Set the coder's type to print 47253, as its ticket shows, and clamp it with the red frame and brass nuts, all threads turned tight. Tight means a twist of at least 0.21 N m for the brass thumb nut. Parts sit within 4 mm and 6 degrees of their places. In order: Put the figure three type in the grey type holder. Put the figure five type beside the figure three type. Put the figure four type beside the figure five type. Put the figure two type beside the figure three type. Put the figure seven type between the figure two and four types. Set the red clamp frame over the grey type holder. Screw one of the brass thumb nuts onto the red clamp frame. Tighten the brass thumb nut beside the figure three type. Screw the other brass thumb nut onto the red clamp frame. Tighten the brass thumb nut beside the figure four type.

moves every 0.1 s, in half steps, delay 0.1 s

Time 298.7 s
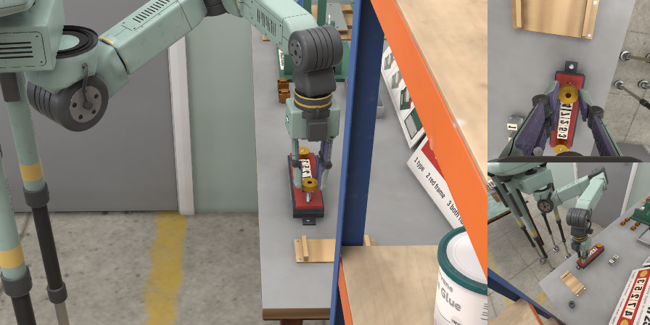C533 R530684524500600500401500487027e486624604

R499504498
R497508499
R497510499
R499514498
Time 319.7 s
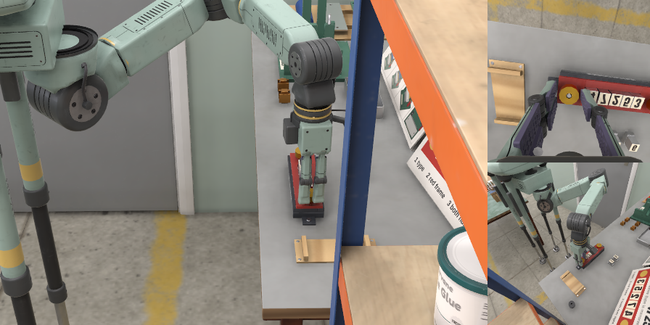C533 R530689524500600500475500597035e487626604

R500500500500384500500e500500500
R500500500500390500500e503508501
R497502499500430500500
R500504500500476500500
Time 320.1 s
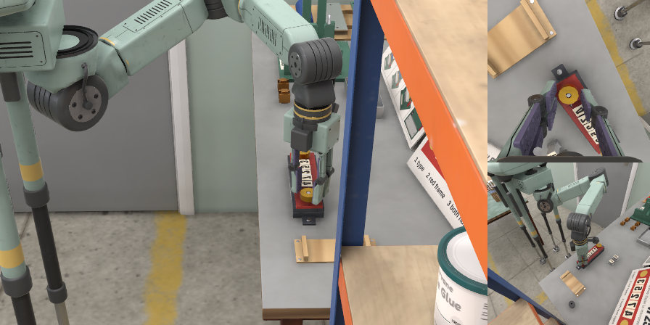C533 R529689524500600500410500544035e487627604

hold
R500500500
hold
hold
R500500500500500500481
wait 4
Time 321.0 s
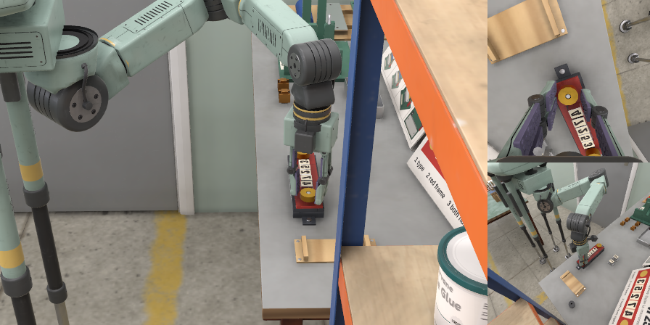C533 R529690524500600500406500534035e487627604

hold
hold
hold
hold
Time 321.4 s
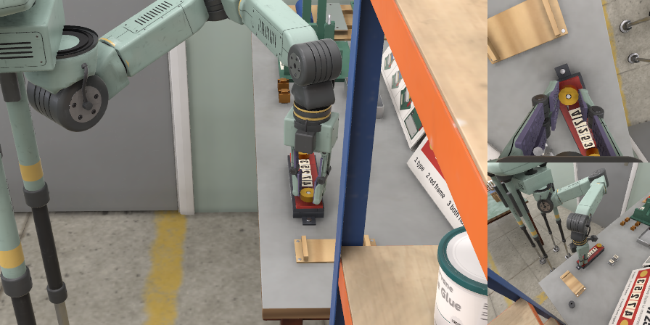C533 R529690524500600500406500534028e487627604

hold
R500500500500508500500
R500500500500546500500e507520501
R500500500500588500500
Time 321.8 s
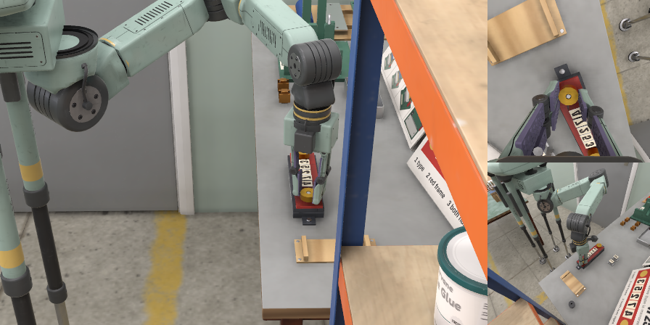C533 R529690524500600500409500541027e487627604

R500500500500604500500
R500500500500608500500
R500500500500610500500
R502500499500610500500
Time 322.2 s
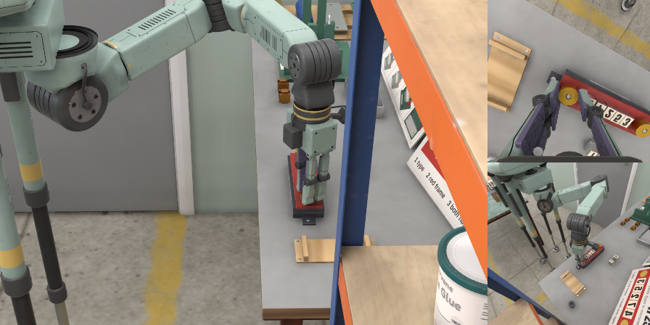C533 R529690524500600500463500593027e489633605

R502500499500612500500e510532498
R502500499500610500500
R502500499500610500500
R502500499500610500500
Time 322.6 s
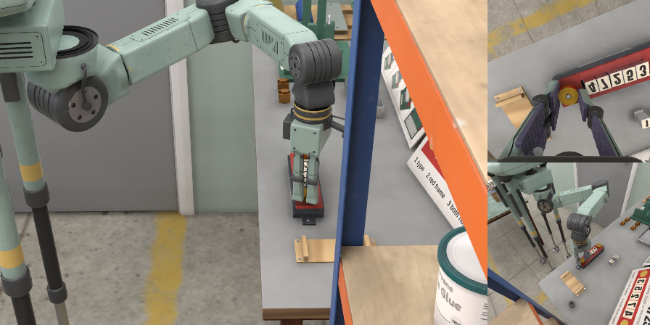C533 R530690524500600500544500590027e490640605

R501500497500608500500
R501500497500602500500e501494497
R501500497500568500500e497482499
hold
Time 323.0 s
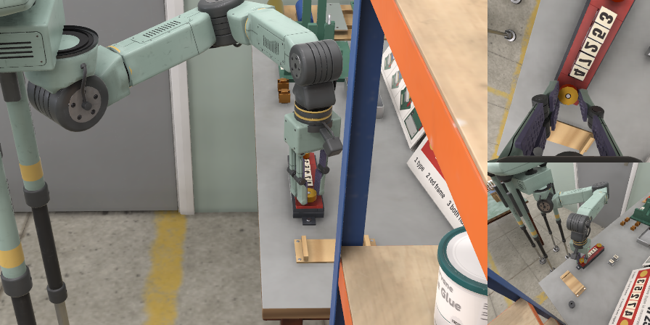C533 R530690524500600501594500535028e491642604

hold
hold
R500500500500502500510
R500500500500502500508
hold
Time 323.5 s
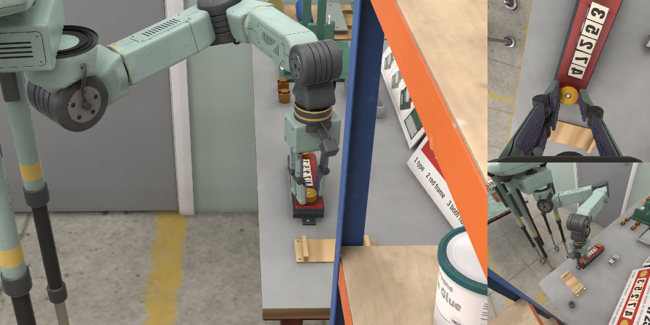C533 R530690524500600500595500531027e491640604

hold
hold
hold
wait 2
R500478500
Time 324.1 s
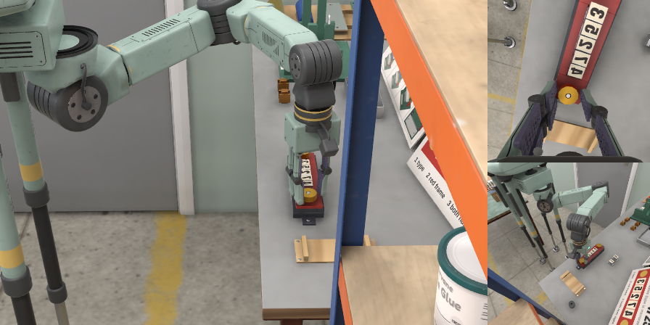C533 R530690524500600500595500531035e491640604

R494454501500500500535
R468434506
R438424514
R421418520
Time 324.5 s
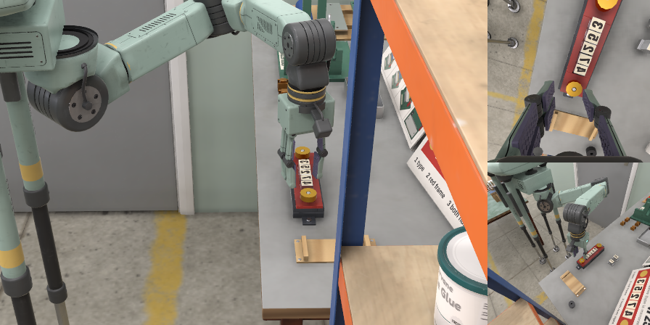C533 R525679525500600500595499531045e489636605

R417418520
R424428516
R438444514
R464468507
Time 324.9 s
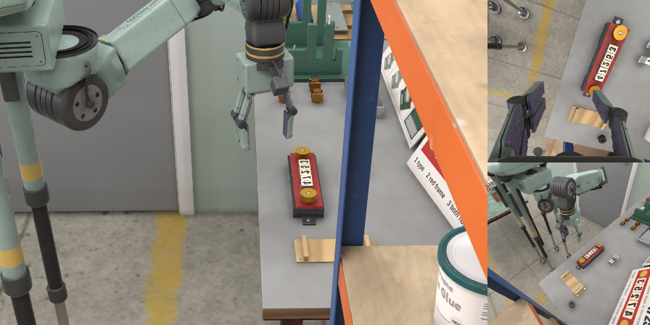C533 R508662529501600500595499531070e481627610

hold
R500500500
hold
hold
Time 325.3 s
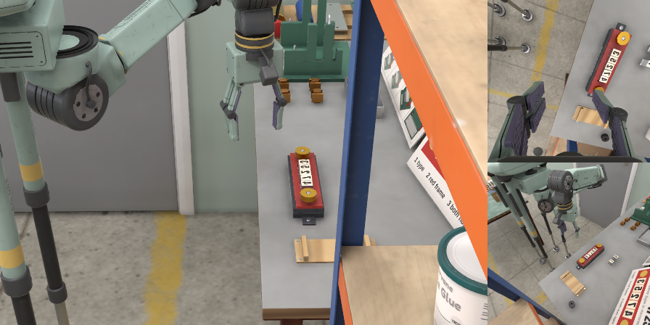C533 R505660529500600500595500531070e479625611

hold
hold
hold
hold
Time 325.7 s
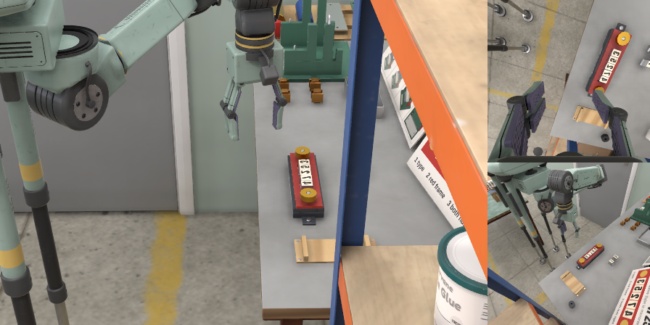C533 R505660529500600501595500531070e479625611

hold
hold
hold
hold
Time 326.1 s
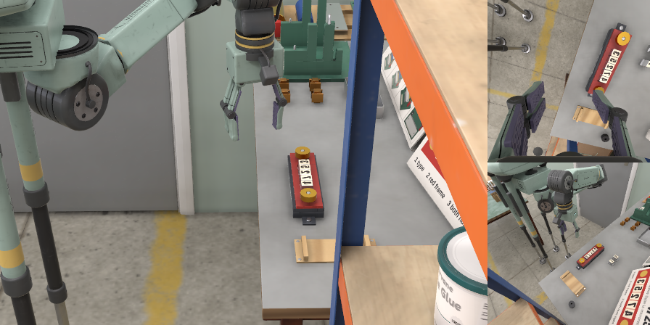C533 R505660529500600501595500531070e479625611

done
